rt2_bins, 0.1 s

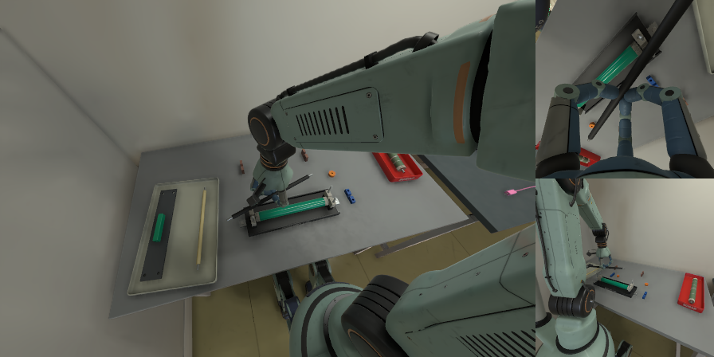R 289 122 141, 1 1 -100, 95 30 1, 6, tips 0 -18 132, 6 4 133, -6 5 132. Base. Head -14 56. Camera 51 193 591, 54 -14 -83, -24 -97 0

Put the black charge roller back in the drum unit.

0 126 113 122 128 128 113 255 128 128 128 128 128 128 128 128 128 128 128 128 128 128
